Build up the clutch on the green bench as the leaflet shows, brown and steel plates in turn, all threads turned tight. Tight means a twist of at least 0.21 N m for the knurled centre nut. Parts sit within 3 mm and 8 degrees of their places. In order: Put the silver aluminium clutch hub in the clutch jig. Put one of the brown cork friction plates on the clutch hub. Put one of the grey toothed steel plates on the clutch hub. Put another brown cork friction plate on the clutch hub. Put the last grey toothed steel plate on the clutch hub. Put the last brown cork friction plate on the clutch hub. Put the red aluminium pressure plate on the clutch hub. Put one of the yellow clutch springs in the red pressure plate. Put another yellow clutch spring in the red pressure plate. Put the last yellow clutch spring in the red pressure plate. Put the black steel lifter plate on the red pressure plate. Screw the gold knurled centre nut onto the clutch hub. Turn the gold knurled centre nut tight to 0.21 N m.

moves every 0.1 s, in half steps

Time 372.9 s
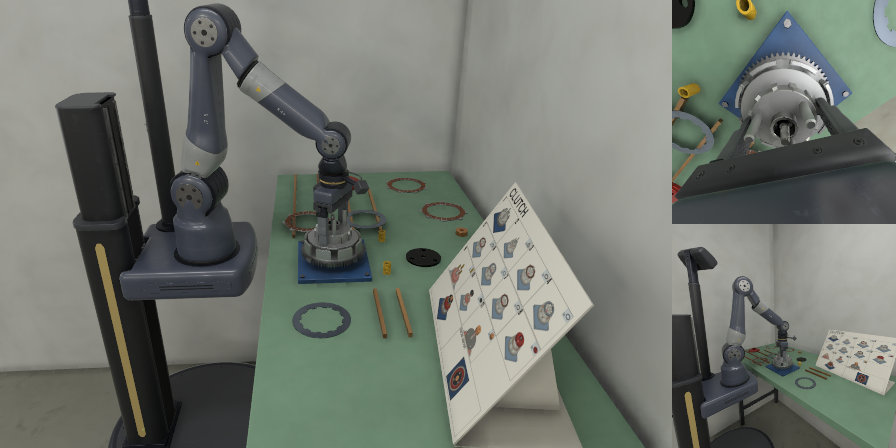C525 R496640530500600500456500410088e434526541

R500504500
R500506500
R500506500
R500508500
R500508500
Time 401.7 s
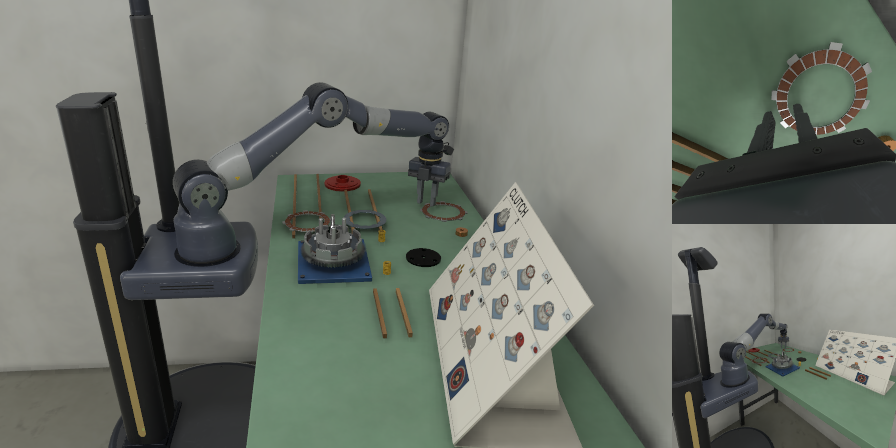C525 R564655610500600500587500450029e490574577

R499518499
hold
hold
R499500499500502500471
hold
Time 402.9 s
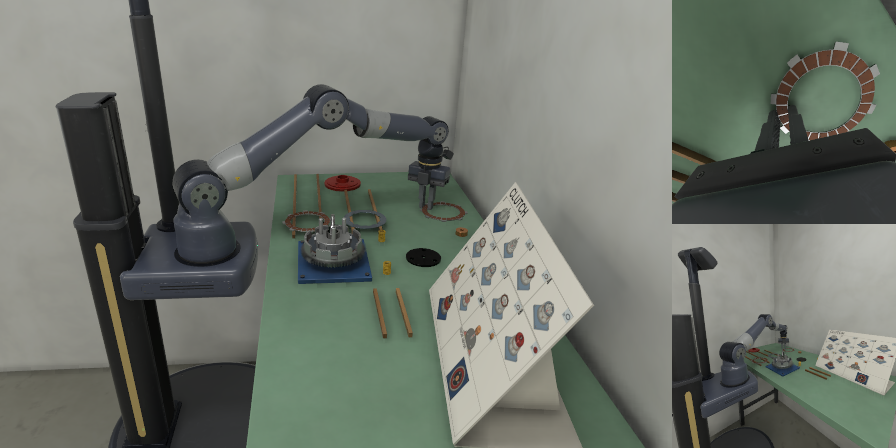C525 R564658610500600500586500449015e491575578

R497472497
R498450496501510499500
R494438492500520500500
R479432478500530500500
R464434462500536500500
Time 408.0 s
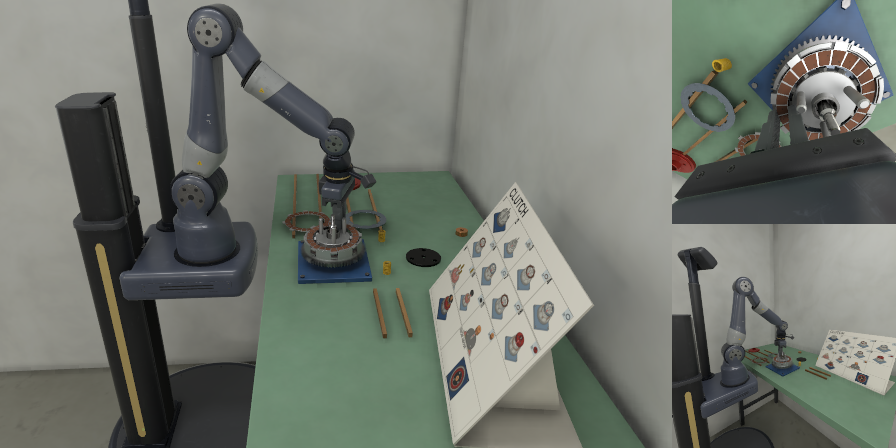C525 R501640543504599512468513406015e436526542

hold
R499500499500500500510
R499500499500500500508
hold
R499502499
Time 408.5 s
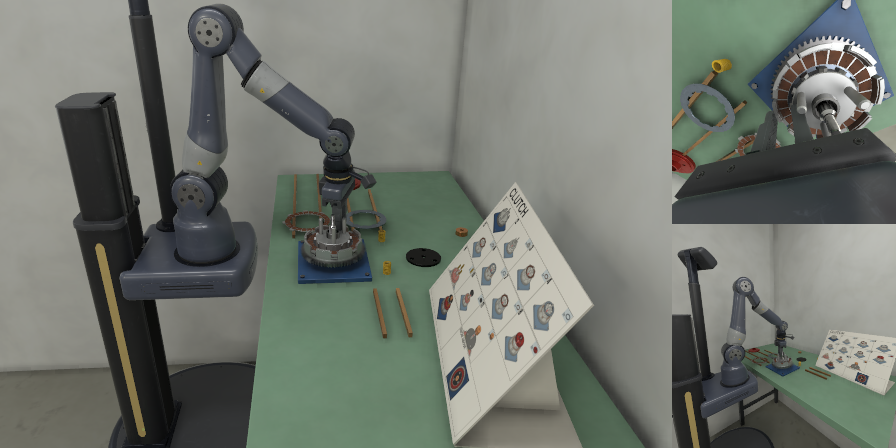C525 R501640543504599512468513406023e436526542

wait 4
R499490499497500500500
R499476499496500502500
R500452497492500503500
R500434497487500505508
R503432503486498503500
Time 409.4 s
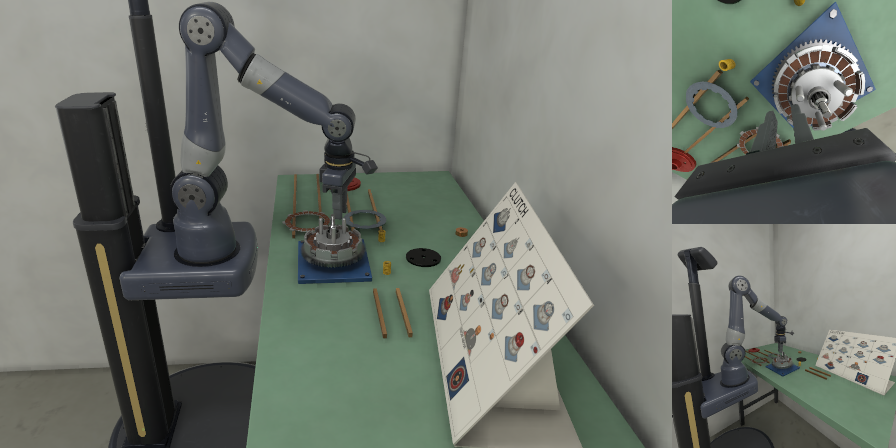C525 R500631543502600506468506405023e430525543

R509444514489496503500
R521468536492494503500
R532494559496490502500
R540520575500486500500
R543538577500484500500
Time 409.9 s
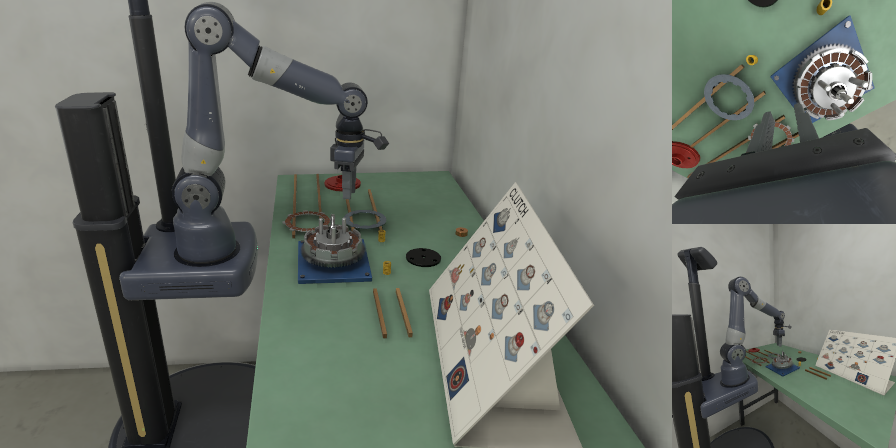C525 R506624553500600499474499403031e434526546

R540556569500484500500
R532568559503486500500
R523566546503488500500
R518554533501490499500
R511538521501494499500
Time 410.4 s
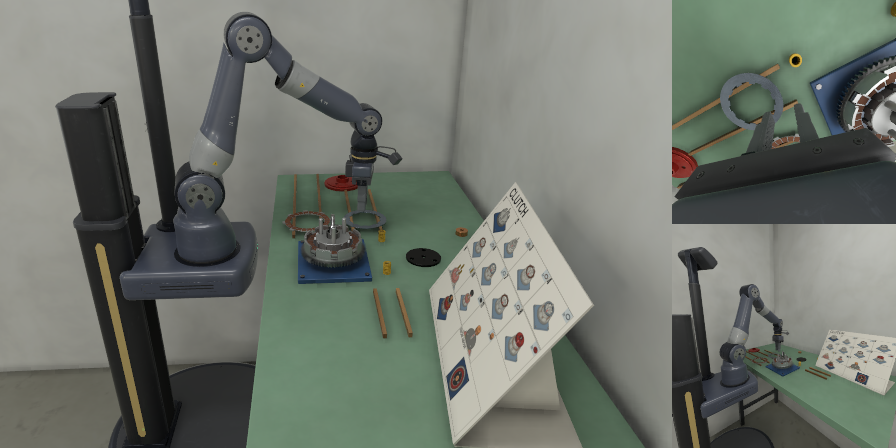C525 R515639569499600499487499401031e451532553

R506524511501496499500
R502508504
hold
hold
R499500499
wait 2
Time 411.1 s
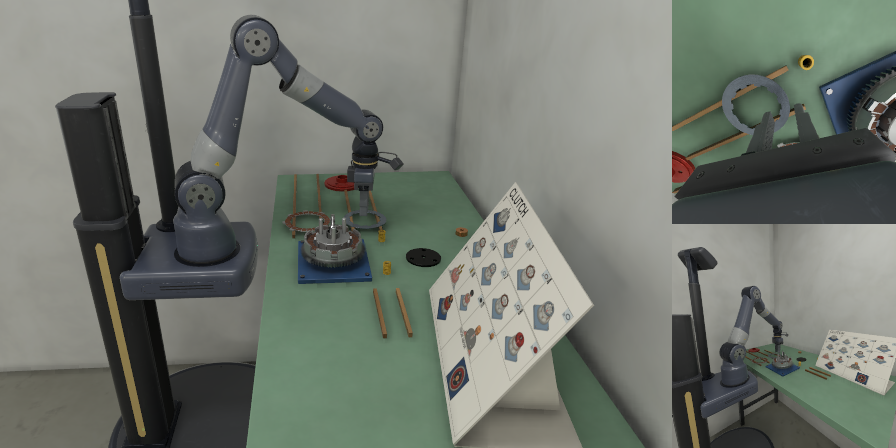C525 R516644572500600500490500401031e453533554

hold
R501500499500496500500
R503502500500492500500
R506506500500486500500
R508510500500480500500
R511514500500474500500
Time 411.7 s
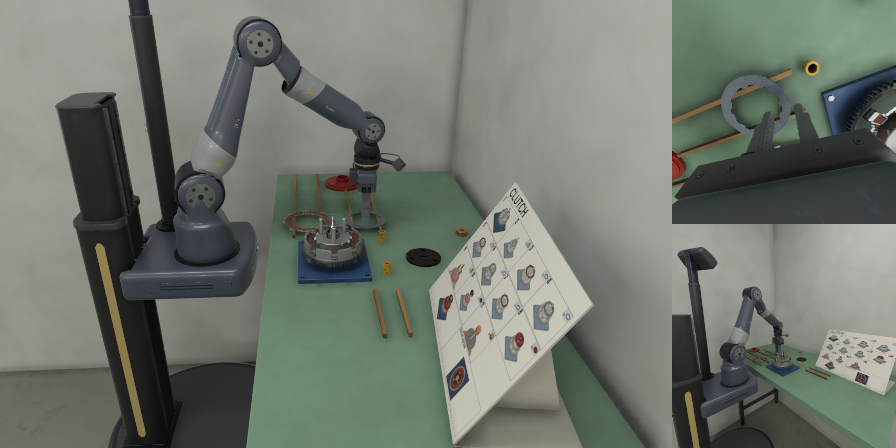C525 R518645572500600500500500400031e455534555

R511514500500470500500
R511512500500472500500
R508510500500478500500
R506512500500484500500
R503516500500488500500
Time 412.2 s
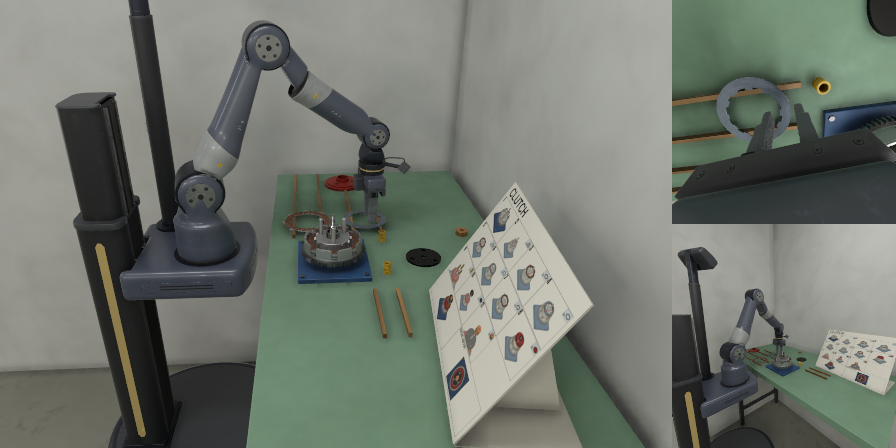C525 R521649572500600499523499403031e459536556

R501522499
R500526500
R499524499
R499516499
R499508499
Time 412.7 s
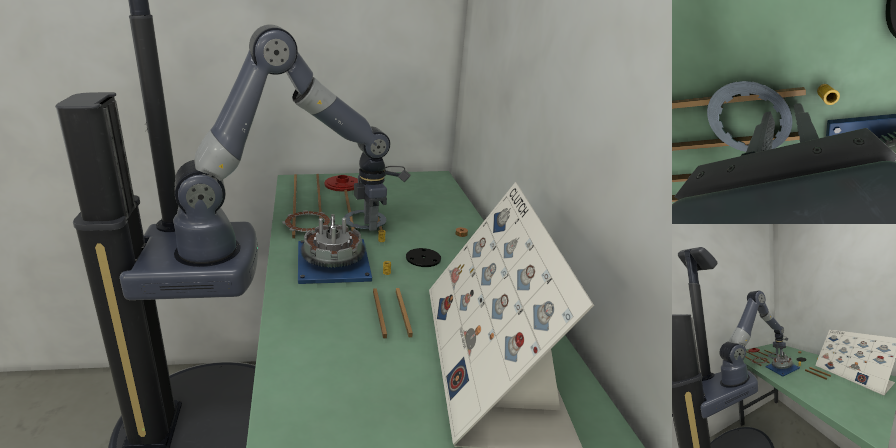C525 R521655572500600499525499403031e463538557

R499502499
hold
R499498499500500500475
hold
hold
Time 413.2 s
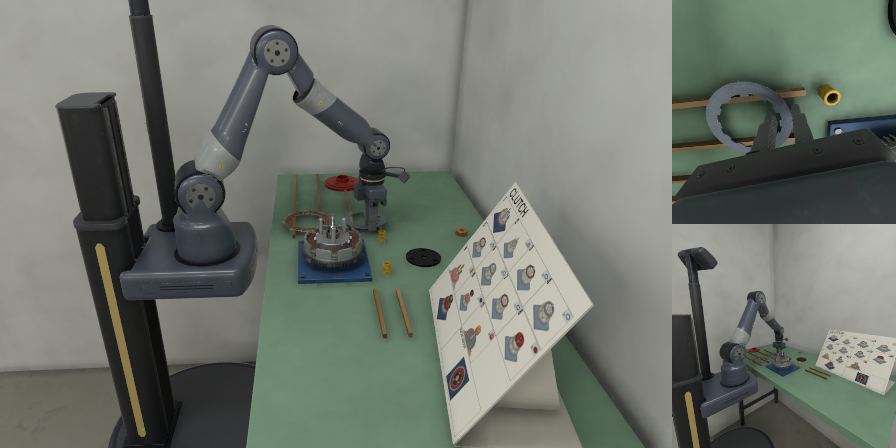C525 R521656572500600499525499403023e463538557

hold
hold
hold
R499488499
R499472499501498499500
R499446499503488500500
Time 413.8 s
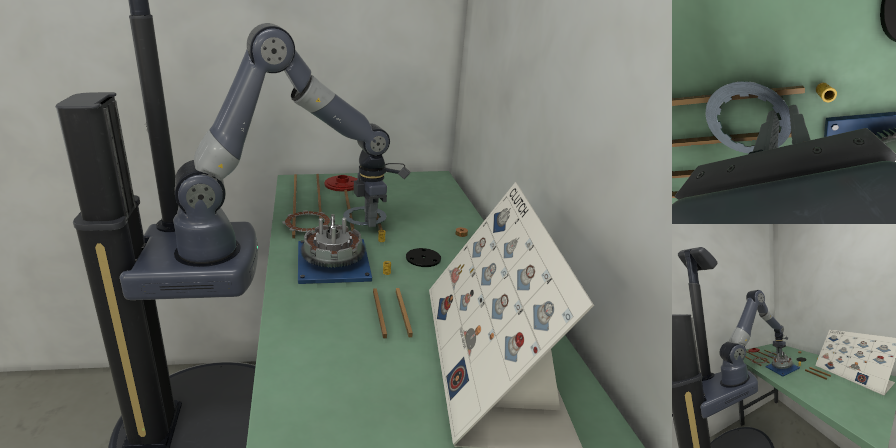C525 R521652572500600500527500404018e461537556

R499424499501478501500
R499408499500472500500
R498400496500468500500
R495412479500468500500
R490432461500468500500
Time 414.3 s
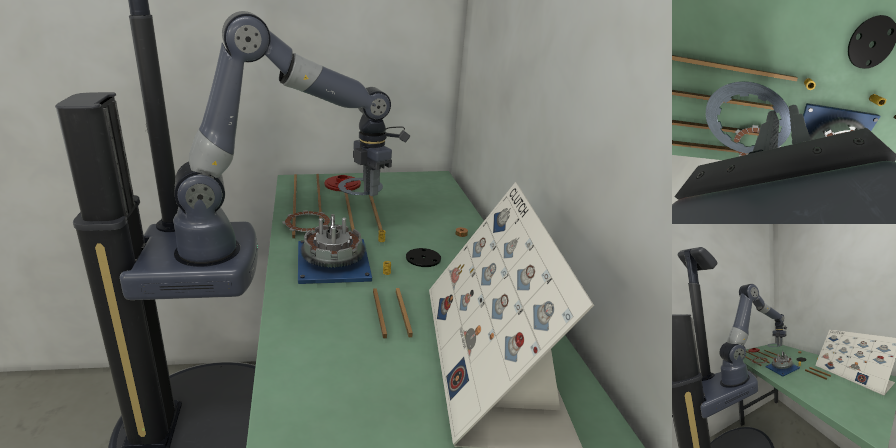C525 R520630571500600500550500414018e449531552

R482452434501468501500
R475470412501466501500
R470486399500466500500
R469494395500466500500
R470498397500466500500
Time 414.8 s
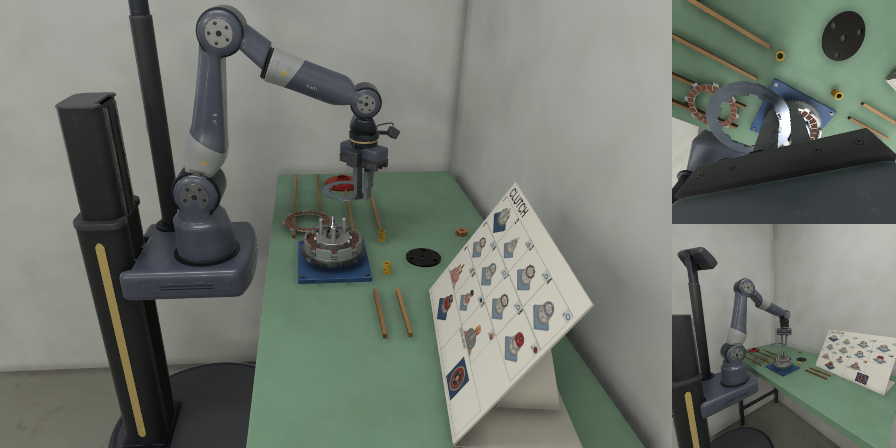C525 R513622545500600501577500436018e438527545

R472500404499466501500
R475500415499470501500
R479502434500478500500
R487508455500486500500
R492514473500492500500
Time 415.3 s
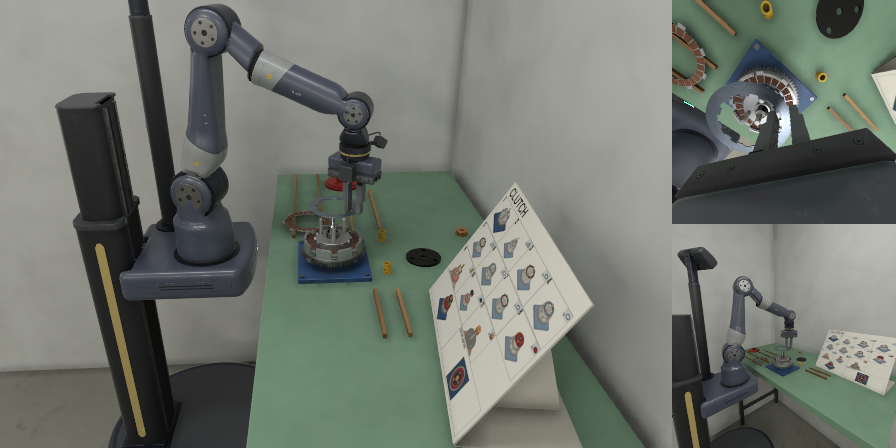C525 R508623527500600501589500454018e435526540

R495516487499496501500
R498518493
R500516497500498500500
R499514499
hold
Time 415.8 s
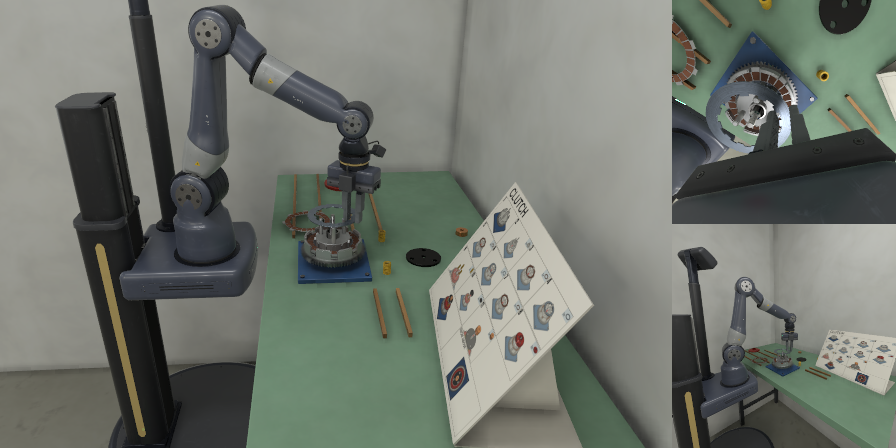C525 R508628525500600500590500456018e437527540

hold
hold
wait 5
R499512499498500496500
R498524496495500493500
R497534497495500490500
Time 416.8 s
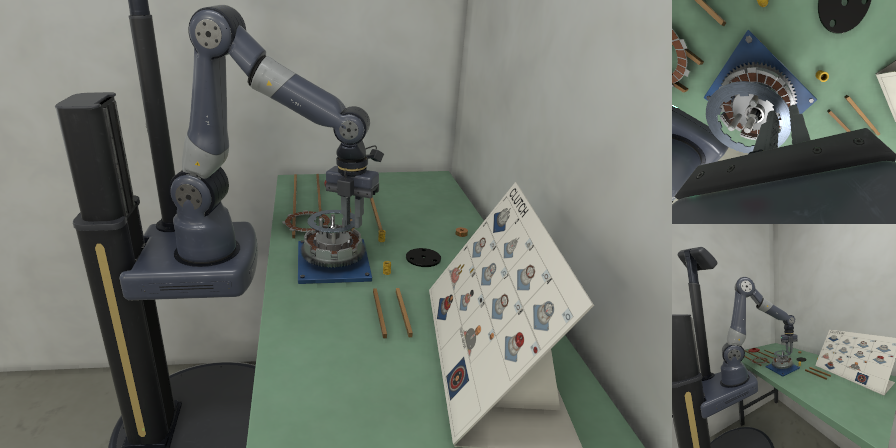C525 R508631525503600498590497456018e437527540

R499542499495500487500
R499536499495500490500
R499524499
R499518501
R500514500
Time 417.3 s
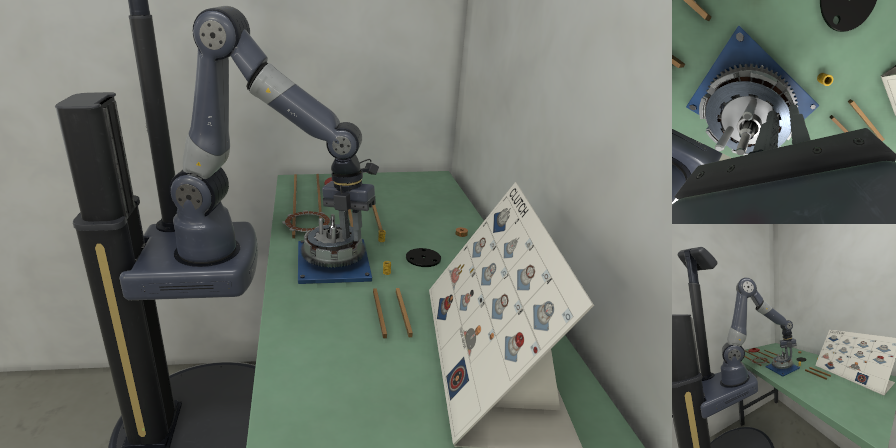C525 R507639525509600496589490456018e439527539

R499506499
hold
hold
R500500500
R500502500500500500510
R500502500500500500507
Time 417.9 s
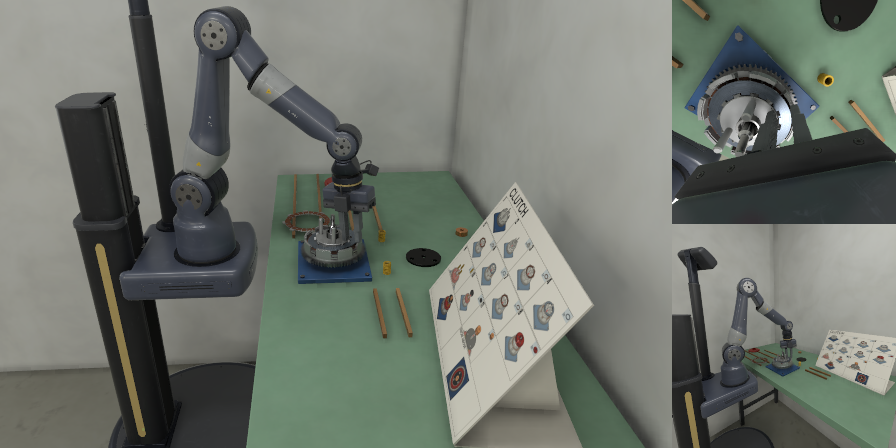C525 R508640525509599496589490456026e440527539

hold
R497502500
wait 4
R497490500
R497474500502500504500
R497450500505500507500
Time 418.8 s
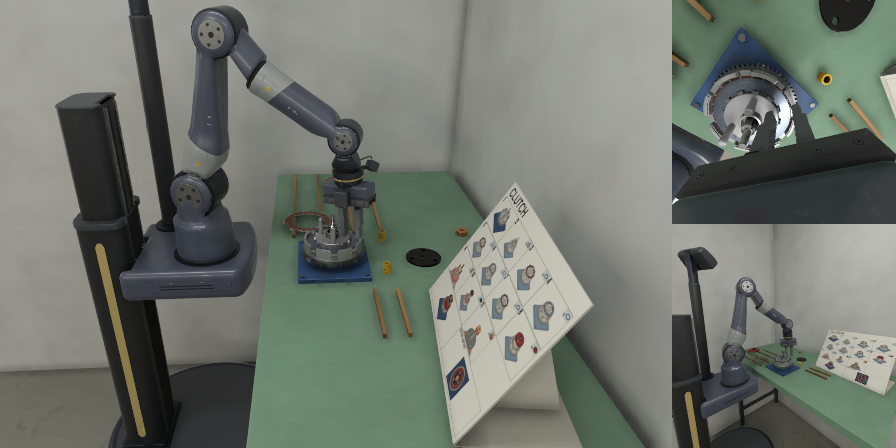C525 R507636525507600497589492456025e438527540

R496434502505502510504
R493432507505504510500
R488444519503506508500
R478466542502514504500
R466488564501524501500
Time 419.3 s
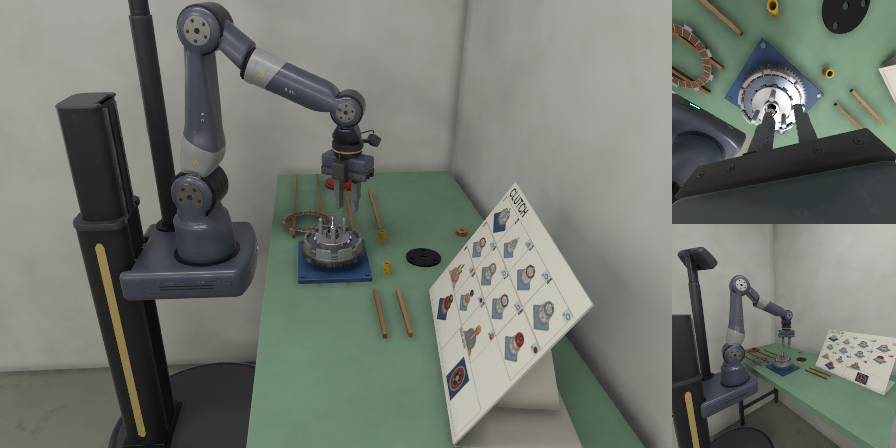C525 R503622532501600499586499448029e430525542

R455504581501530501500
R454516588500534500500
R454530588500536500500
R454544585500538500500
R459556577500536500500
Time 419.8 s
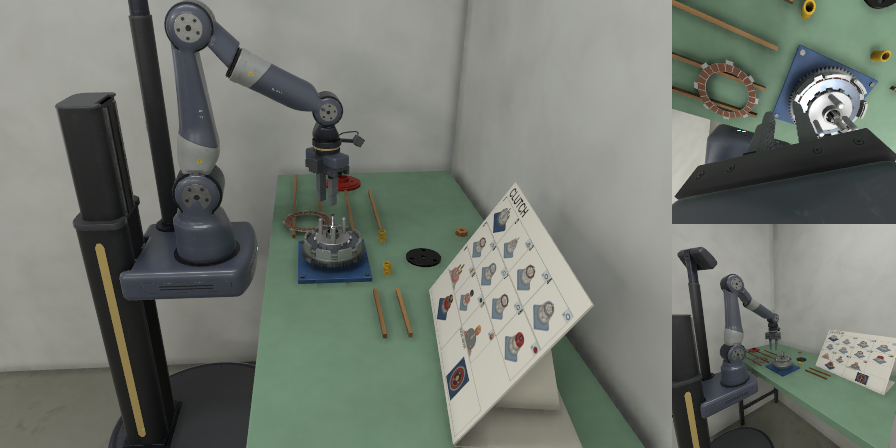C525 R491630555500600499564499423029e422524545

R462562571501534501500
R470558556503530500500
R476548543501524499500
R484532529500516500500
R489520517501508501500
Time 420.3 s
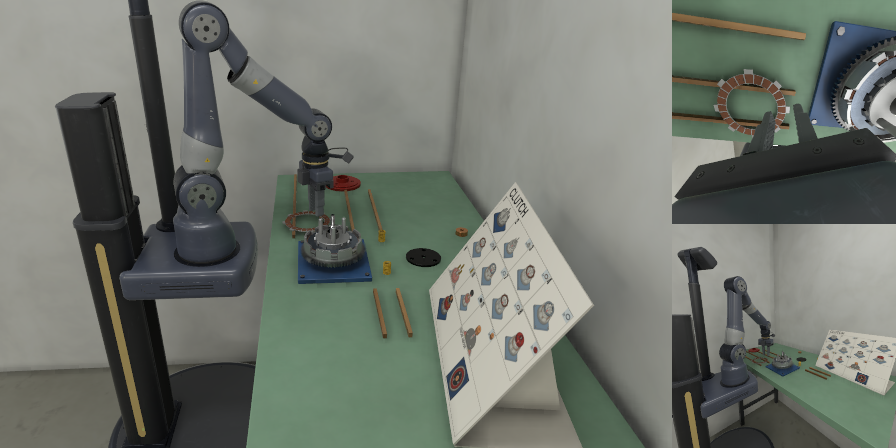C525 R485643568500600499546499411029e428525548

hold
R499502501
R499500499
R499500499500500500500
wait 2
R500508500500498500500
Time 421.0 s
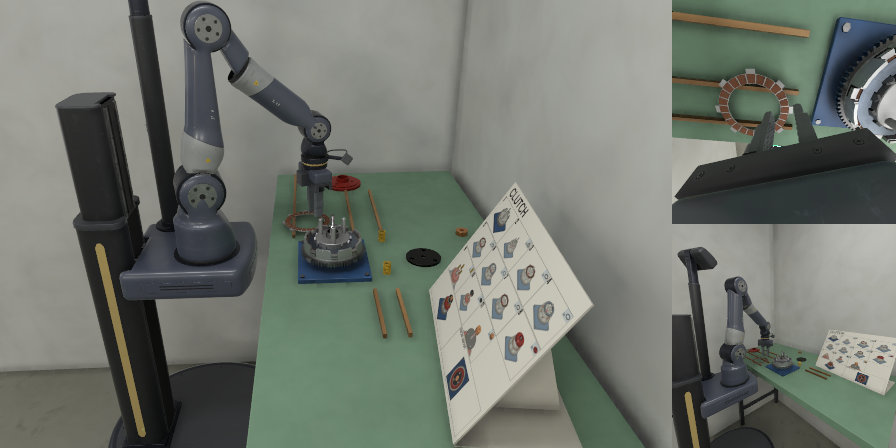C525 R484644568500600500545500411029e429525548

R501518501500496500500
R503530503500492500500
R504538501500488500500
R503538500
R501530501501496499500
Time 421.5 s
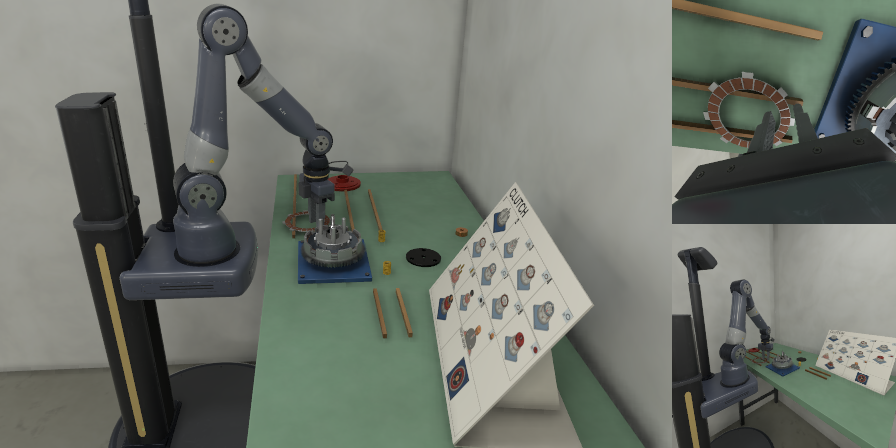C525 R485653569500600499551500414029e437527551

R500522500
R499516499
R499508499
hold
hold
R499500499500500500471
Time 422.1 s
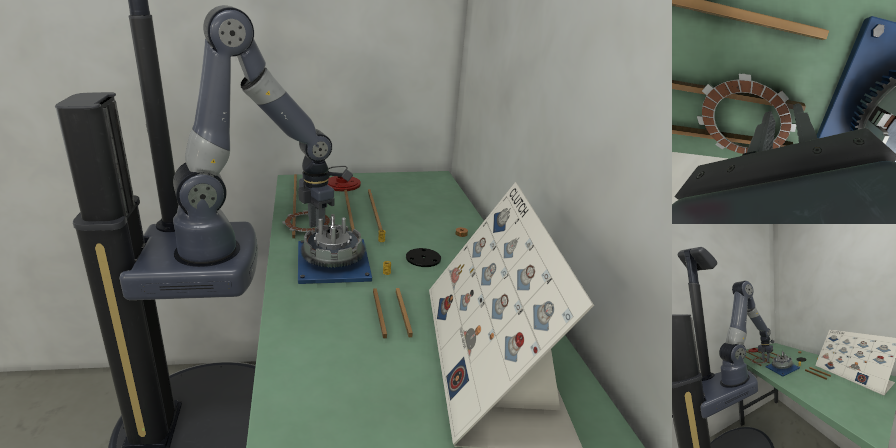C525 R485656569500600500552500414029e440528553

hold
hold
R500500500
hold
hold
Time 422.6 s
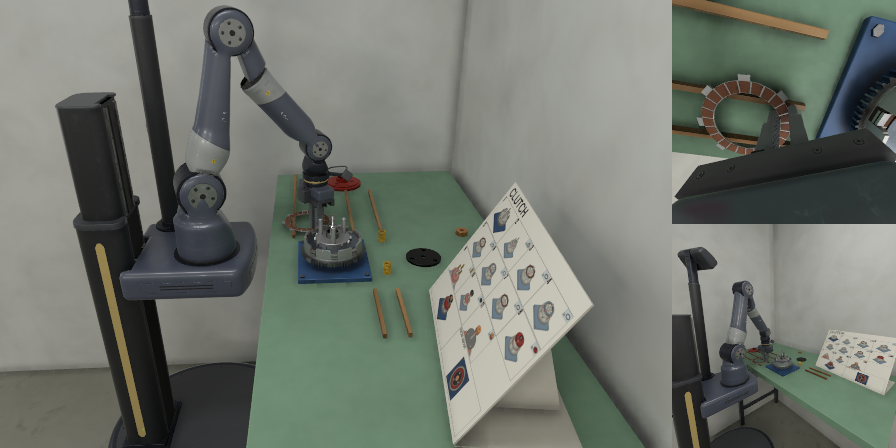C525 R485656569500600500552500414015e440528553

R501488499
R501472499500498500500
R499446499500490500500
R499422499500482500500
R500404500500476500500
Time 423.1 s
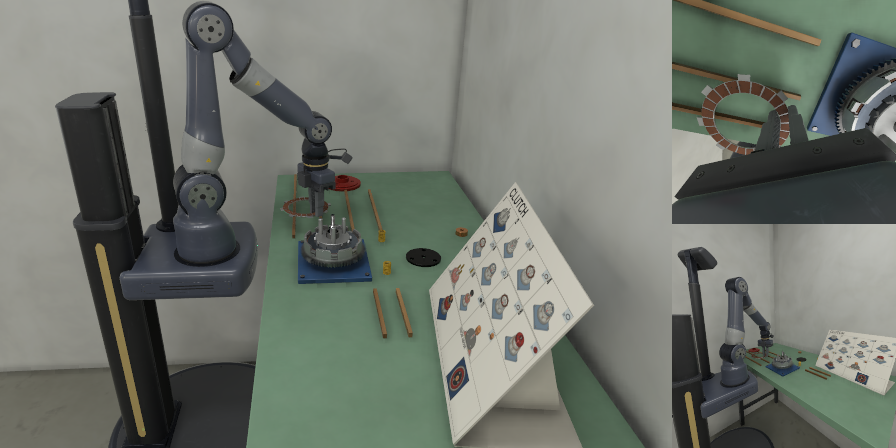C525 R485644569501600500558499418015e430525549

R503400497501474501500
R509412484501474501500
R517432467499476501500
R530454444499474501500
R543474420500472500500
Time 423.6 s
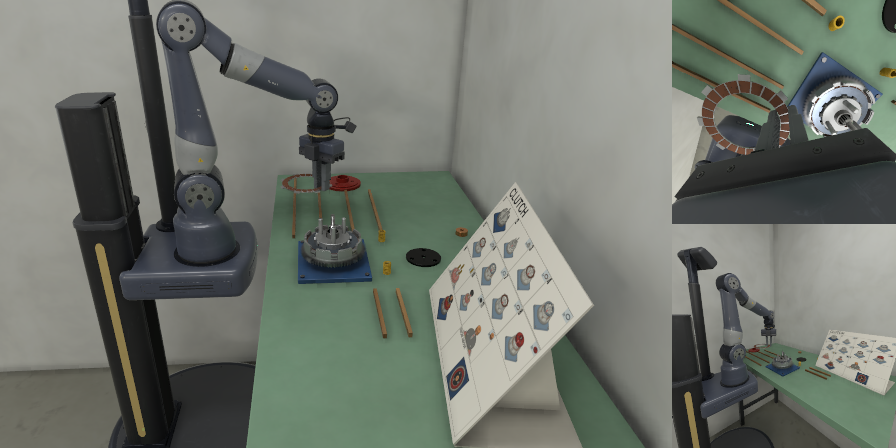C525 R489623562500600500576500435015e417524544

R551488409500472500500
R553496404500472500500
R553500404500472500500
R551502406500474500500
R545504419499478499500
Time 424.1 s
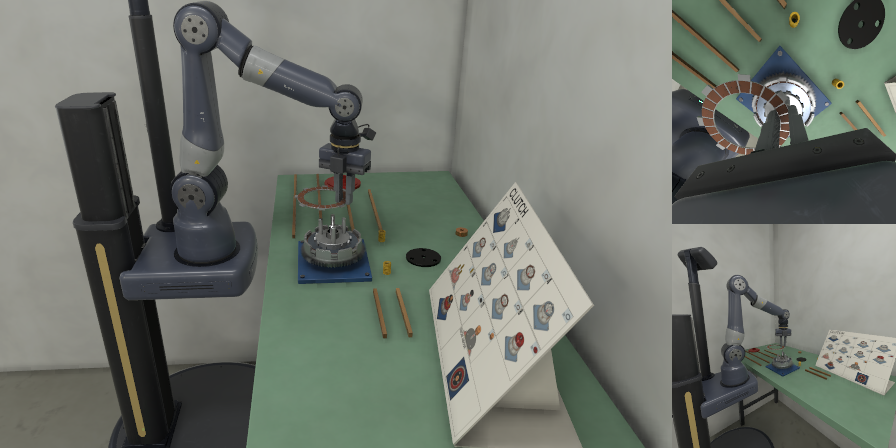C525 R503621537500600501590501457015e428525543

R534504436499482499500
R525508455499486499500
R514514472500492500500
R507518487
R503518494500498500500
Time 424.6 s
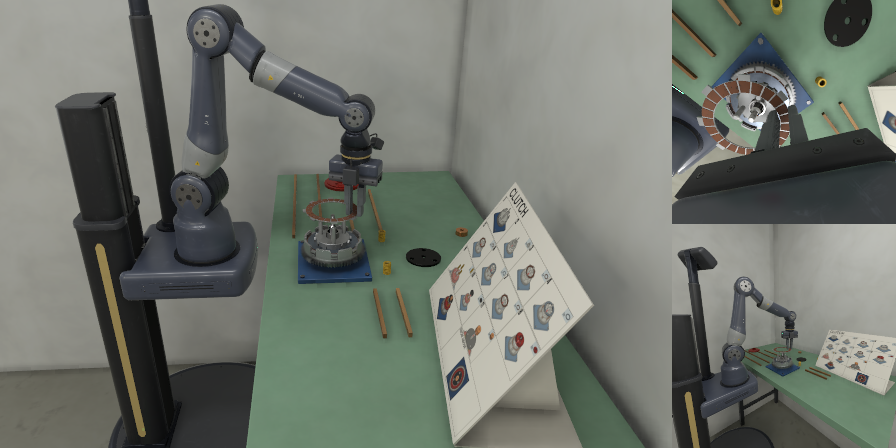C525 R509624526500600500595500467015e436527540

R500518497
R499516499
hold
R500502500
hold
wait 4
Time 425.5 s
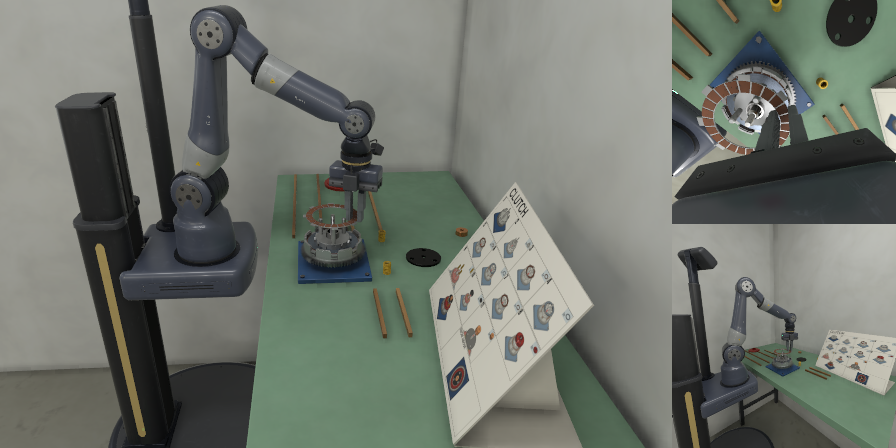C525 R509628526500600500595500468015e438527540

hold
R499510499498502496500
R499524499497504494500
R499536499495502490500
R500544500495500487500
R499536499498500490500
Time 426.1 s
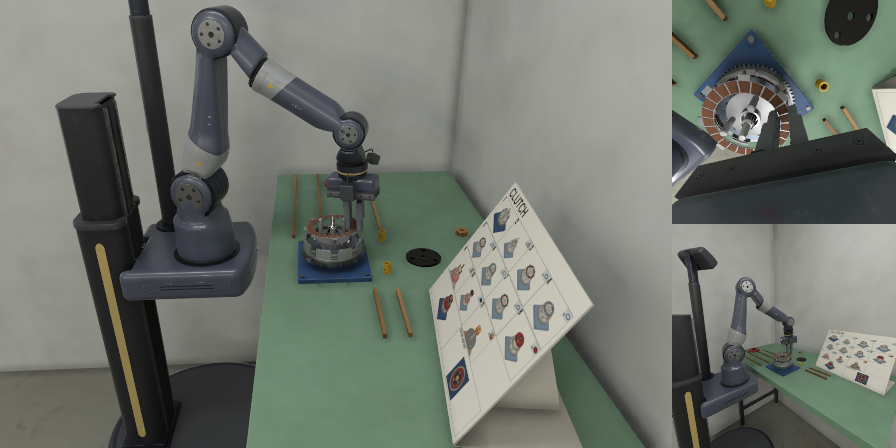C525 R509635526507600497594492467015e438527540

R499526499
R499518499499500499500
R500514500
R500508500
hold
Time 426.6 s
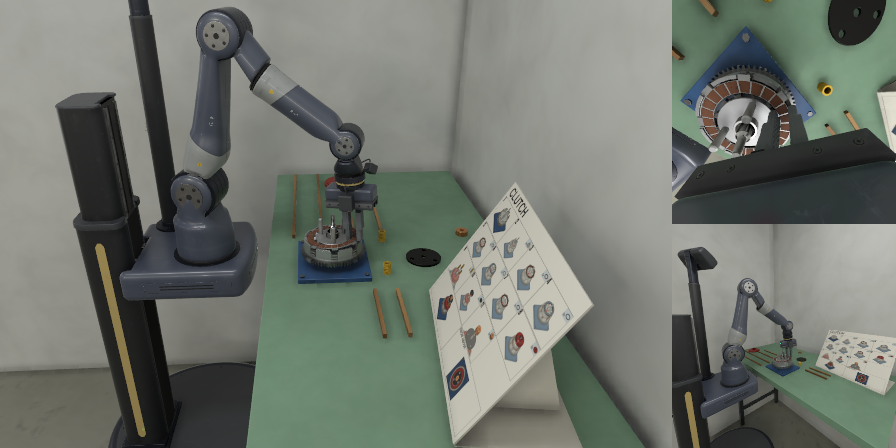C525 R509640526509600496594490467015e441528539

hold
R497500500500502500510
R499500499500502500508
R499500499
hold
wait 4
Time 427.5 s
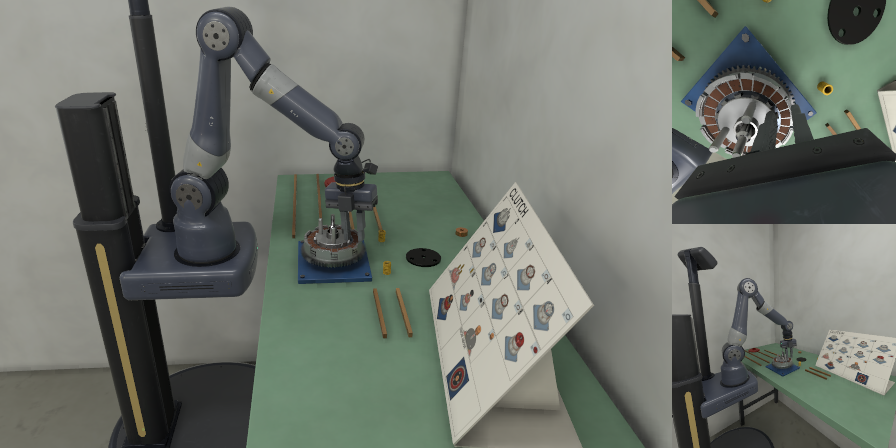C525 R509640526509600496593490466023e440528539

R499488499501498501500
R497472500502498504500
R497448500502500507500
R499430501503500508531
R498432511505502510500
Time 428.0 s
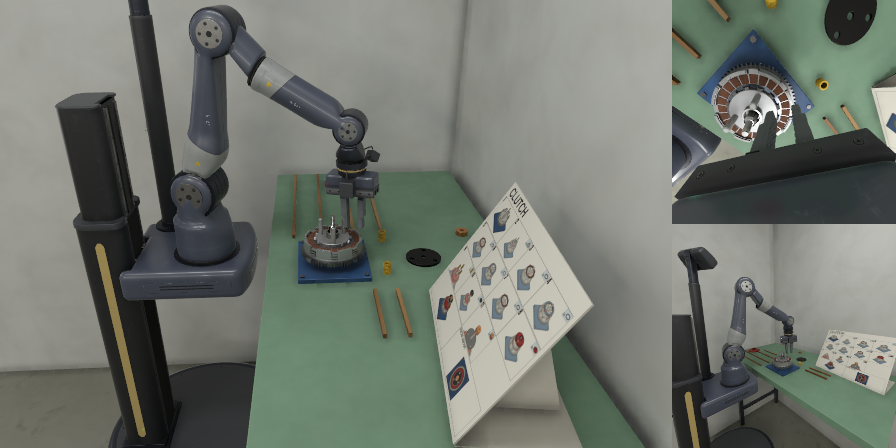C525 R508630526504600498594495466028e436527540

R497444527503502508500
R497470554502504504500
R495488579500504503500
R494502598501506501500
R495508604500506500500
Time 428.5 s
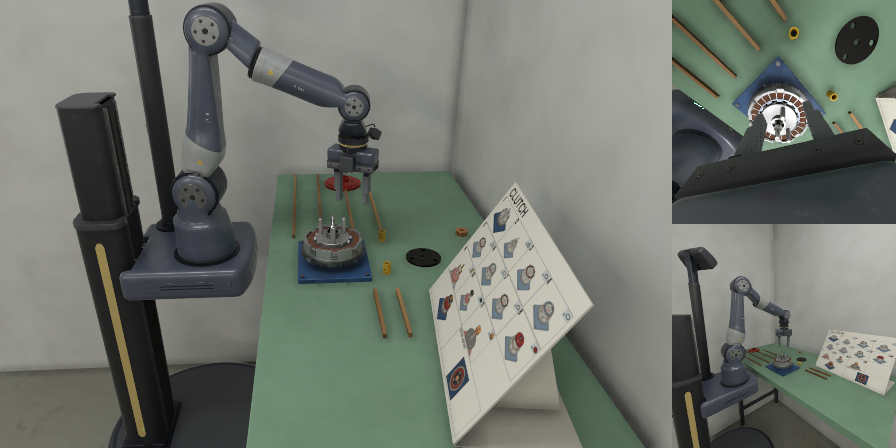C525 R507623543500600500593500463054e433526544

R495512606500506500500
R493514611500508500500
R495518609501508499500
R493520608501506499500
R493522608503506500500
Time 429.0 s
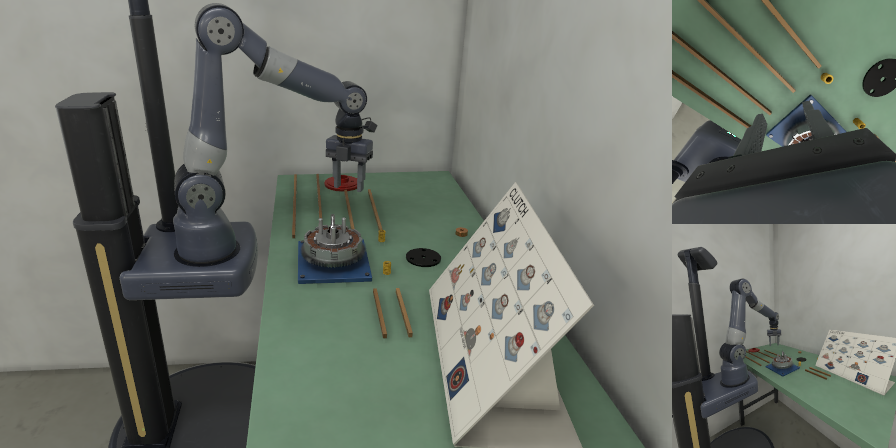C525 R506626569500600499590499457054e436527550

R495522609503506500500
R495524606500508500500
R495524606500508500500
R496522605503506500500
R495522606503506500500
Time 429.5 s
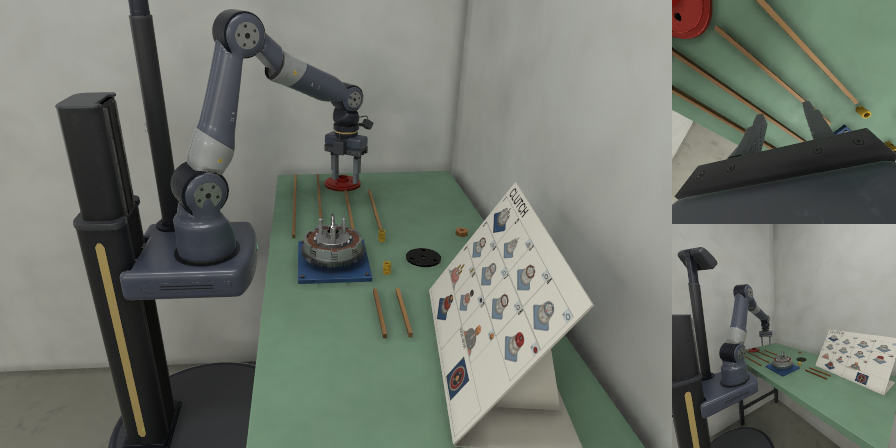C525 R504633602500600499587500451054e444531563

R493522605501508499500
R495522606500508500500
R496522605501506501500
R495522606503506500500
R495522604501506499500
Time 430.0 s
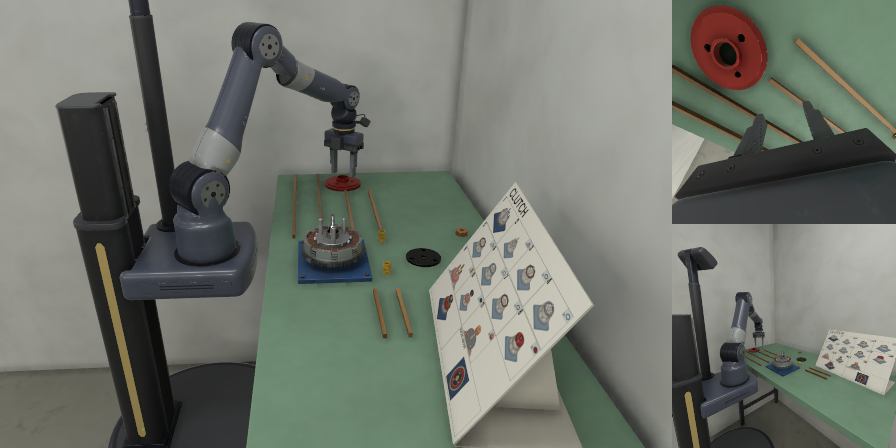C525 R503639629500600499584500446054e451539580

R496520599501506499500
R495518585501506499500
R494514568
R498508547503502500500
R500504527501502501500
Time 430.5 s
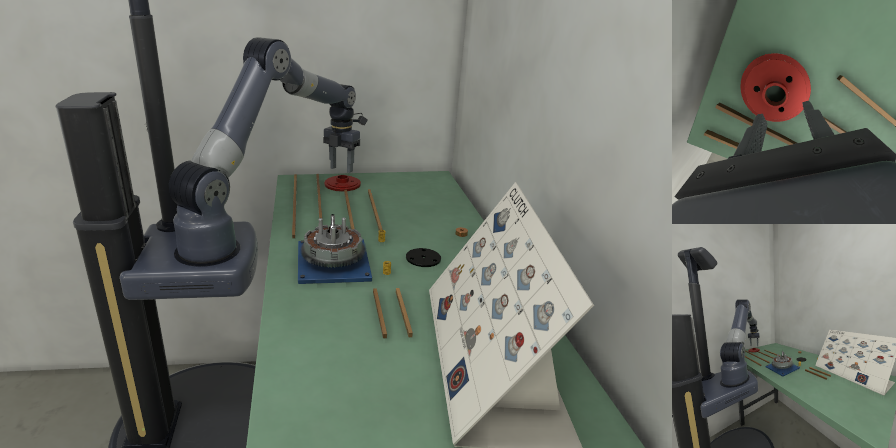C525 R502644653500600500581499442054e454549593

R498500511
hold
R499498499501500499500
hold
hold
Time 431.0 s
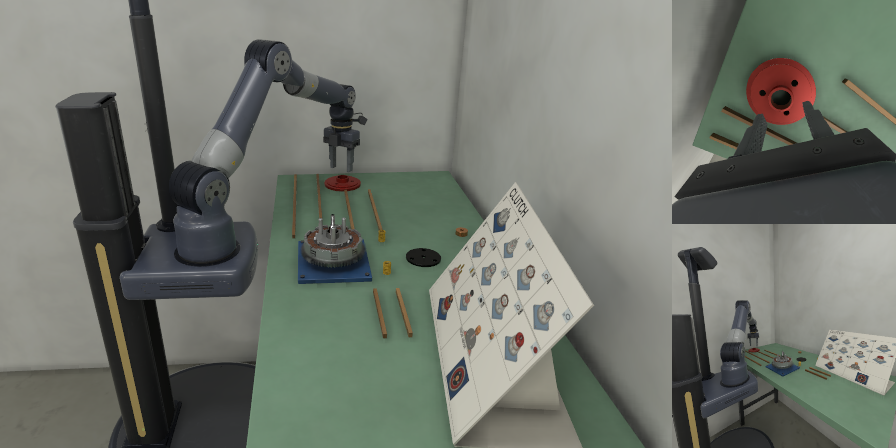C525 R501644655500600500581500441054e455550595

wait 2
R500498497
hold
R498498496
hold
R500498497
hold
R500502500
R499510501
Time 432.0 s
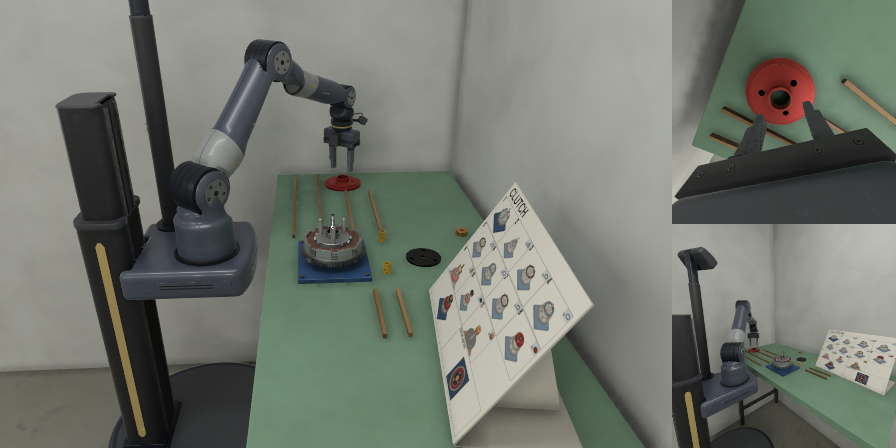C525 R502644655500600500581500441054e455550594

R499518504
R500528506
R502530504
R501526501
R499522499
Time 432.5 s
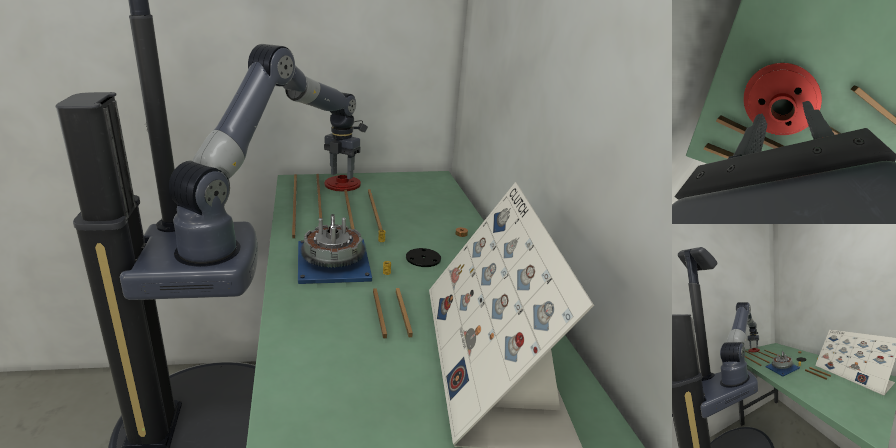C525 R502650656500600500581500441054e456554597

R499518499
R499510499
hold
hold
R500498497500500500470
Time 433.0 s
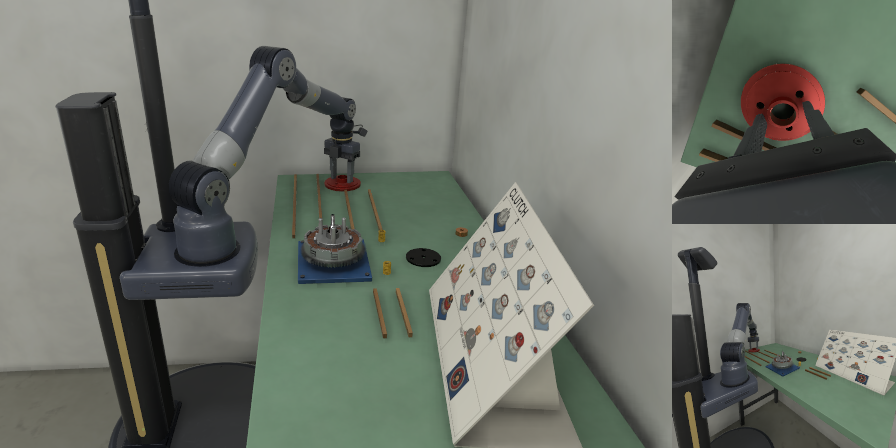C525 R502654657500600500581500441054e457555598

hold
R499500499
hold
hold
hold
R499488499
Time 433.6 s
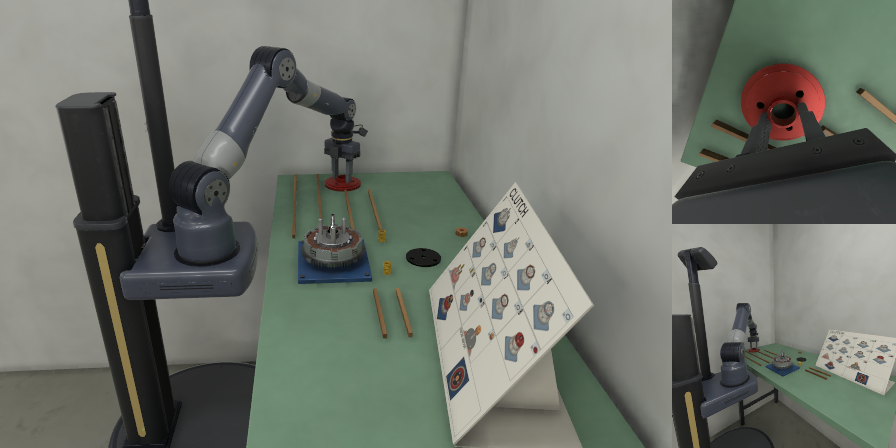C525 R502654656500600500581500441041e457555598

R499472499500502500500
R498444493500510500500
R499424483500520500500
R498428458501528499500
R496442431501532499500
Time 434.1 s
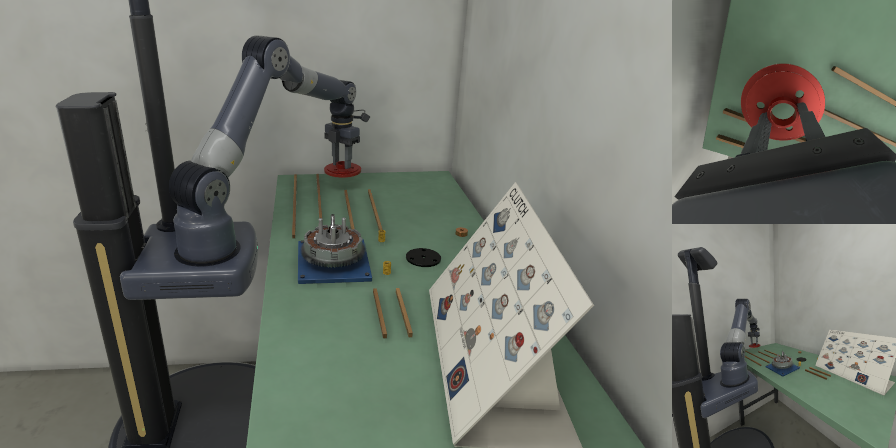C525 R502640652500600500572500431041e454548592

R493458407500532500500
R494466394499532501500
R492472390499532501500
R492472390500530500500
R492472390500530500500
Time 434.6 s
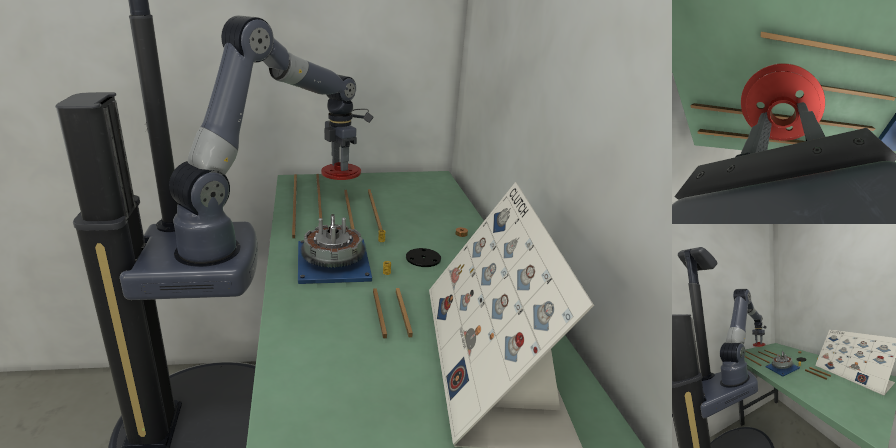C525 R500631622500600500546500411041e446535573

R492472390499532499500
R494472391499532499500
R494472391500532500500
R494474391499532501500
R492472390499532501500
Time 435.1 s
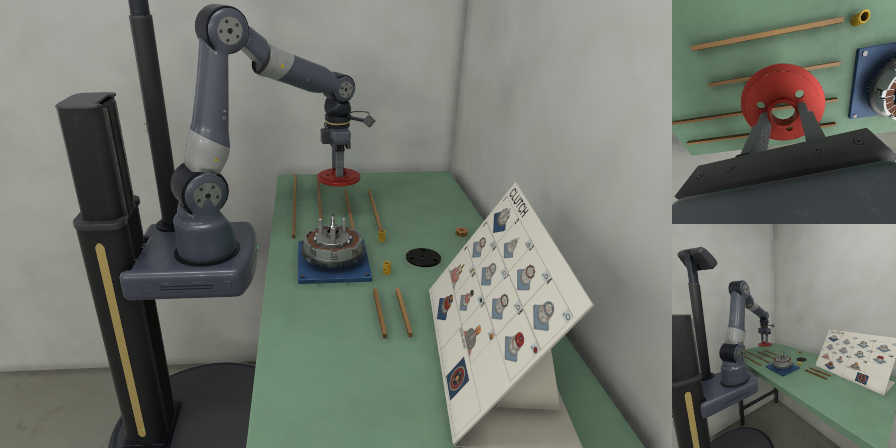C525 R498624592500600500517500401041e436527556

R494472391499530499500
R495474390499530499500
R494478391499532501500
R494480391499532501500
R495484390500532500500
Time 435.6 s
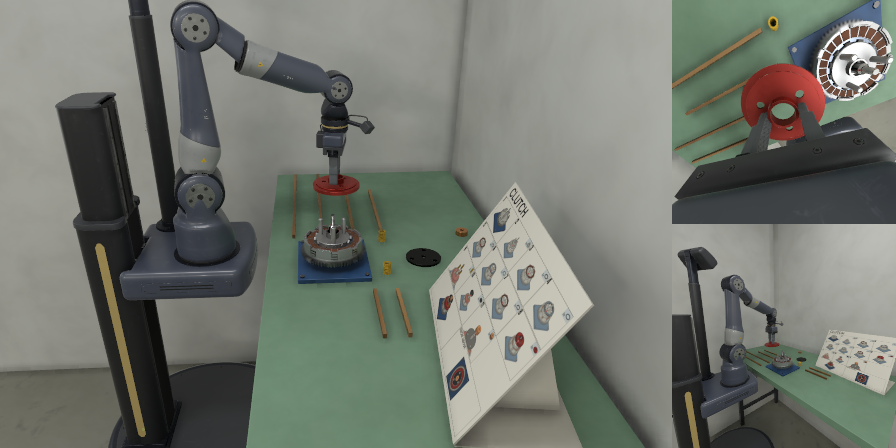C525 R497618563500600500487500401041e424525546

R495488390499530499500
R495494390497530500500
R496498395499530501500
R496502412500524500500
R497504429499518499500
